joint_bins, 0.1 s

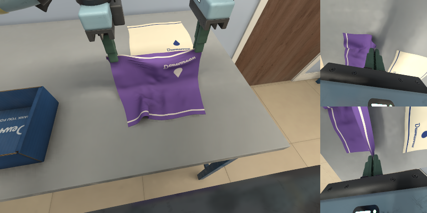R joints 138 35 -85 92 -79 101 -31, 553 -172 131, 0 1 -100, 100 -1 0, 2. L joints 138 16 -85 82 101 -99 -23, 552 49 132, -1 -1 -100, 100 0 -1, 3. Torso joints 256. Base. Head -10 56. Camera 229 -12 363, 55 -10 -83, -17 -98 0

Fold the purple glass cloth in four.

127 125 128 120 126 128 123 0 127 125 128 120 126 128 122 0 128 128 128 128 128 128
